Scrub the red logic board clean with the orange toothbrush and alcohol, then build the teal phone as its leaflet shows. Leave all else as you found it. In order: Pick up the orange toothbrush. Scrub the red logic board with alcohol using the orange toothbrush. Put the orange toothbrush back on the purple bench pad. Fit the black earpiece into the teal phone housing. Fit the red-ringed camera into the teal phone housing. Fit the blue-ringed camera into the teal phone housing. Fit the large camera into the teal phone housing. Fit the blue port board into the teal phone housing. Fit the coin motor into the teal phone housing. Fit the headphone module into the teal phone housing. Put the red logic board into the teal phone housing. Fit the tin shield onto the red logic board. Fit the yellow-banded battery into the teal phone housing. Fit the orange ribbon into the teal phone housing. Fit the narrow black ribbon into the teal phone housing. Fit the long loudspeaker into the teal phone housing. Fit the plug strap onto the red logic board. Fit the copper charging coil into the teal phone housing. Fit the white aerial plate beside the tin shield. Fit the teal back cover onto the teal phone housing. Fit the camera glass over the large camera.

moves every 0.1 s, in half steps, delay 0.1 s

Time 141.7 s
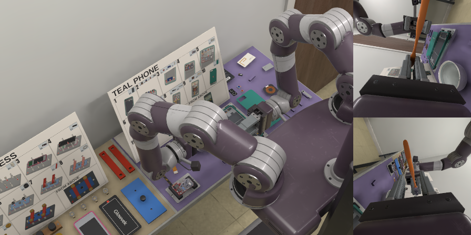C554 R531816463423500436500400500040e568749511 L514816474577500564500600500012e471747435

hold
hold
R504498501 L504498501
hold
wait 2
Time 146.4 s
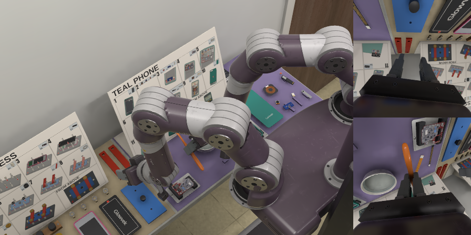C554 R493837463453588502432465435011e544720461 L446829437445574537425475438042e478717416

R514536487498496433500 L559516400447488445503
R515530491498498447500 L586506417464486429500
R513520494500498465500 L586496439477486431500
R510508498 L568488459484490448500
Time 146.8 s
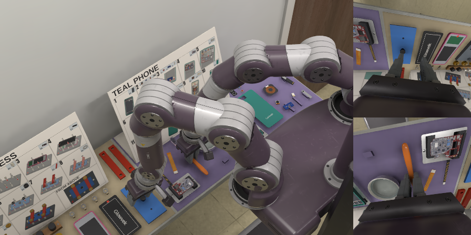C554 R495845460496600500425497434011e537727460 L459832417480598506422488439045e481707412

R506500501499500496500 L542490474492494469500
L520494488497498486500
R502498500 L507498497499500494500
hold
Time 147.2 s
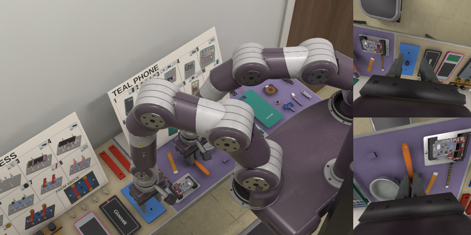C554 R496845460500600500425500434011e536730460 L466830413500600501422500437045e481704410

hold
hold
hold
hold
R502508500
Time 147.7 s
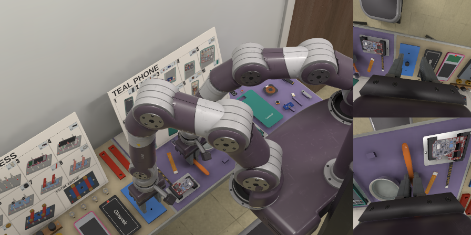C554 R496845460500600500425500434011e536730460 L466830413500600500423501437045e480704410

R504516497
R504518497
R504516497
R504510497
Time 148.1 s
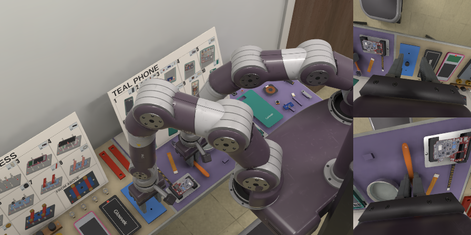C554 R496848460500600500425500434011e535732459 L466830413501600500423501437045e480704410

R504502499500500502513
hold
R502498500500500500500
hold
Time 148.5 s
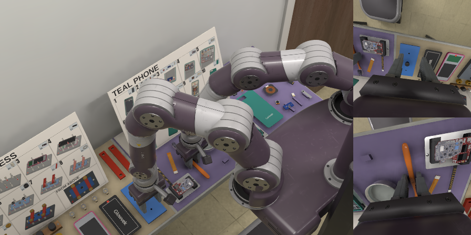C554 R496850460499600500425499434024e535733459 L466830413500600500423501437045e480704410

R502496500
R502488500
R502478500
R504474499
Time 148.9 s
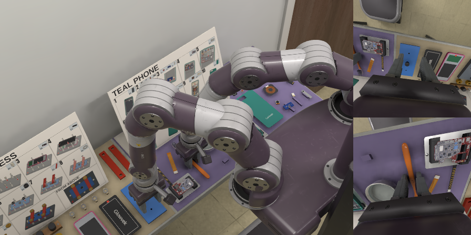C554 R496849460499600500425500434024e535733459 L466830413501600500423501437045e480704410

R504476499
R502484500
hold
hold
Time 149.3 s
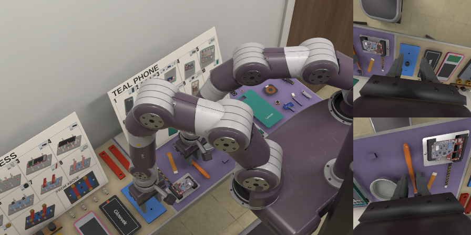C554 R496844459499600500425499434024e536729459 L466830413501600500423501437045e480704410

hold
R507480505
R515462514500502500503
R536466538500514500500
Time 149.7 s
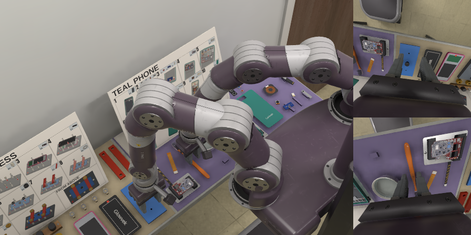C554 R497842460499600500425500434024e536727459 L466830413501600500423501437045e480704410

R557482565500524500500
R566494579500528500500
R568498583500528500503
R570498583502528498500
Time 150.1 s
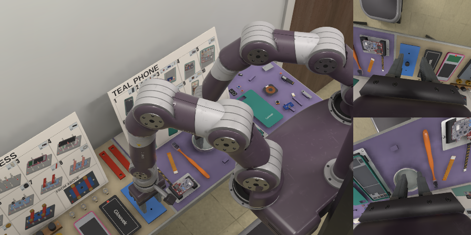C554 R508838474499600500415499448031e541720468 L466830413501600500423501437045e480704410

R570498581502528498500
R568500581502528500500
R570500583502528500504
R570498583500528500500
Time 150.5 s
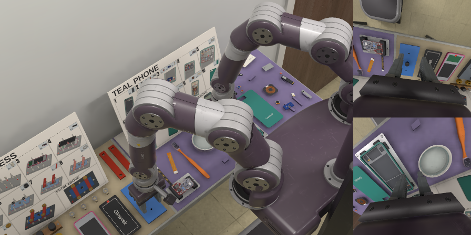C554 R522838492499600500406499467035e547716481 L466830413501600500423501437045e480704410

R568498583500530500500
R568500583502528498500
R568500581502528498504
R568500583502528498500 L502498500
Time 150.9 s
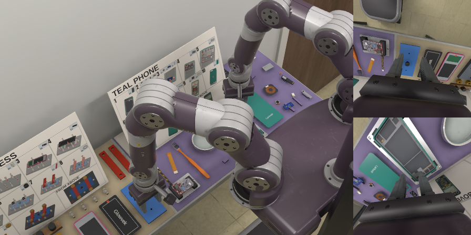C554 R537838510499600500401499487039e555715495 L466830413501600500423501437045e480704410

R563498586502530500500
R544498594502530500500
R521500600502530498504e522508529 Le483496505
R497500604502530498500 L502498500
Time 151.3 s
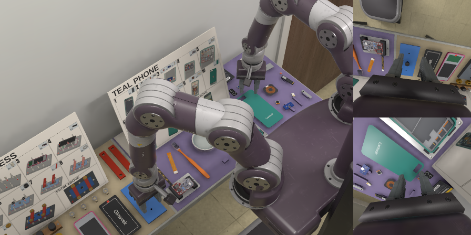C554 R547838530499600500400499509043e565716508 L466830413500600500423500437045e480704410

R481502605502528500500
R474508600502528500500
R476514590502526500500
R486526557
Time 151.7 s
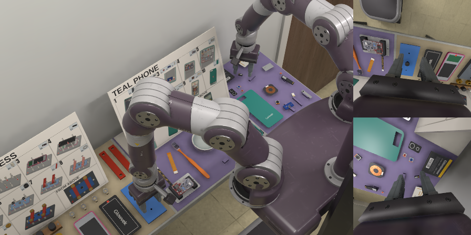C554 R543839551500600500405500530042e568724517 L466830413501600500423500437045e478704410

R494532521502504502500
R499522504
hold
hold
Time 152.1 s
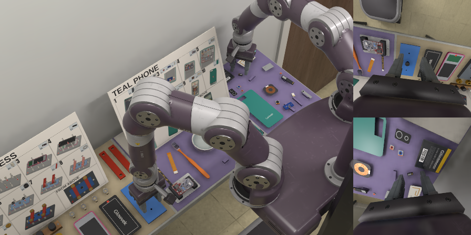C554 R542845556500600500406500534042e567732520 L466830413500600500423500437045e478704410

hold
hold
R504500501500494500492
R508504501500490500500
R508506501500490500492
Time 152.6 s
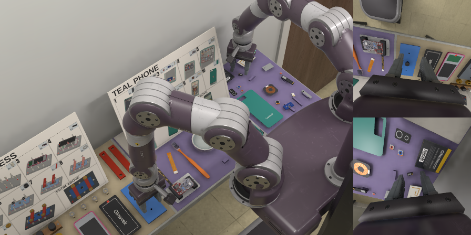C554 R542845556500600500405500533035e567733520 L466830413500600500423500437045e478704410

R506508499500492500500
R504510499500496500497
R502512500
R502510500
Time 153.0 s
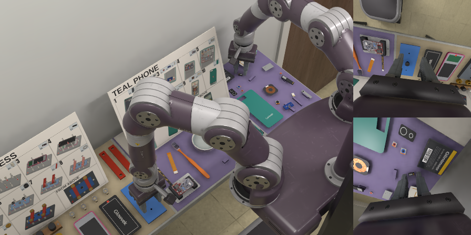C554 R543847556500600500404500527024e567734521 L466830413500600500423500437045e478704410

R502510498
R502510498
R502508500
R502504500
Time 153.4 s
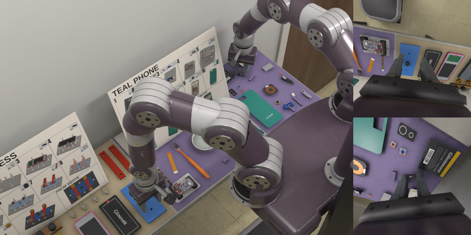C554 R543850556500600500404500527024e567736521 L466830413500600500423500437045e478704410

hold
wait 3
R502502500
R502502500500500500496
hold
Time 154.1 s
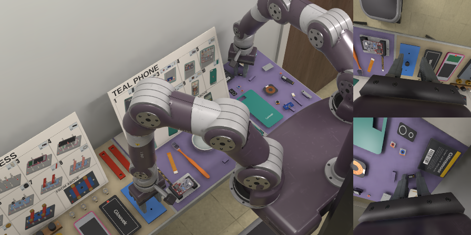C554 R543850556500600500404500527024e567737521 L466830413500600500423500437045e478704410

R502500500498500500496
hold
R502500500500500500496
hold
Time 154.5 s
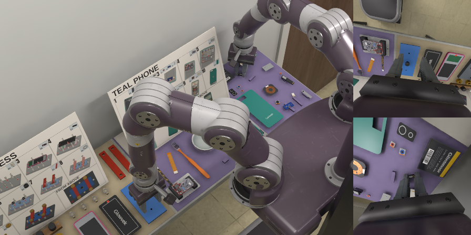C554 R543850557500600500404500527017e567737521 L466830413500600500423500437045e478704410

R502498500500500500496
R502484500
R503468493500498500500
R506464464500482500500
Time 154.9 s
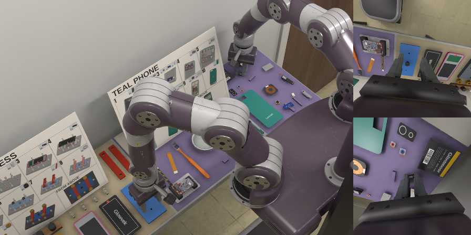C554 R543849557500600500404500527015e567736521 L466830413500600500423500437045e478704410

R508470433500466500500
R510480413500456500500
R511488404498452498500
R508492403498450498500
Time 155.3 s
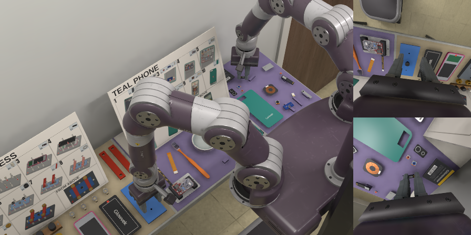C554 R544843545499600501400499506015e566725515 L466830413501600500423500437045e478704410

R501494404498448500500
R480496412498446500500
R456496425498444500500
R436498441498448500500
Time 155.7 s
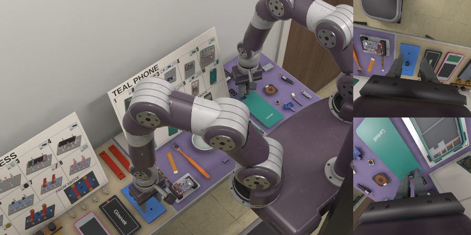C554 R543841525500600501405500468015e562719506 L466830413500600500423500437045e478704410

R428502454498454500500
R446510471498468500500
R469516485498482502500
R487510494
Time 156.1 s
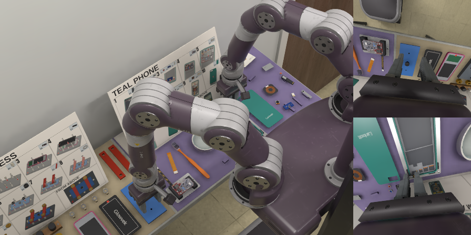C554 R530842515501600500421501439015e554721498 L466830413501600500423501437045e478704410

R498502498500498502500
hold
hold
hold
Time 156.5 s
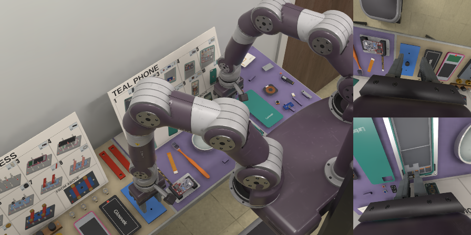C554 R528844514500600500423500437015e552723497 L466830413500600500423500437045e478704410

R506500499
R509502496
R509504496502498502500
R506506499
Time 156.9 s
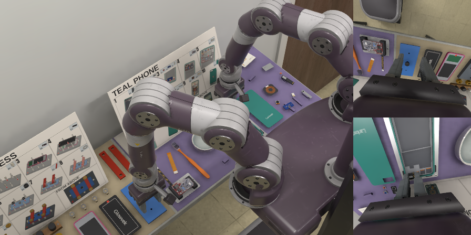C554 R529844513500600500423500436015e553723497 L466830413501600500423500437045e478704410

hold
hold
hold
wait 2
R502498500500500500510
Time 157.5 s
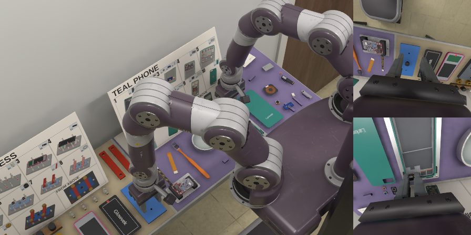C554 R529845513499600501423500436015e552723497 L466830413501600500423500437045e478704410

R502498500500500500505
hold
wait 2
R504496499
hold
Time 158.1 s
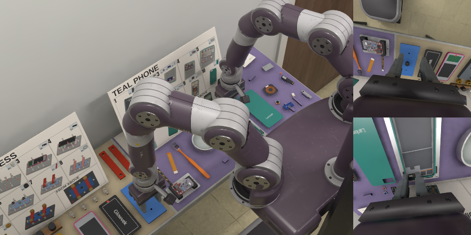C554 R529845513499600501423500436020e552723497 L466830413501600500423500437045e478704410

R506496497
R509498492500500500480
R512500488
R510504488
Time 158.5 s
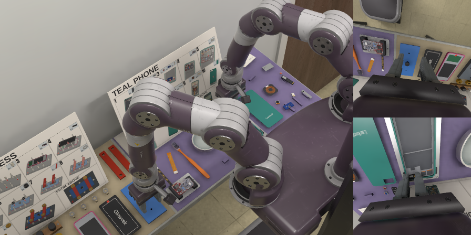C554 R530844513499600501423500436003e553722497 L466830413501600500423500437045e478704410

R507508495
R504506499
hold
hold
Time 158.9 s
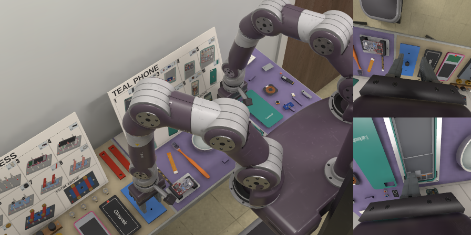C554 R531845511499600501423500436000e553723496 L466830413500600500423501437045e478704410

hold
R502508500
R502512500
R502514500
R502516500
R502516502
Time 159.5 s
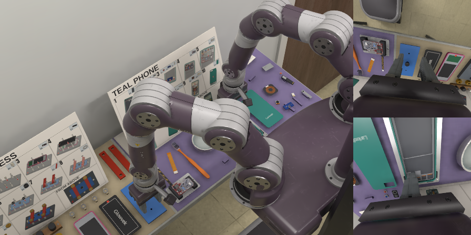C554 R531846511499600501423500436000e552723497 L466830413500600500423501437045e478704410

hold
hold
R505496505
R509480515498502500520
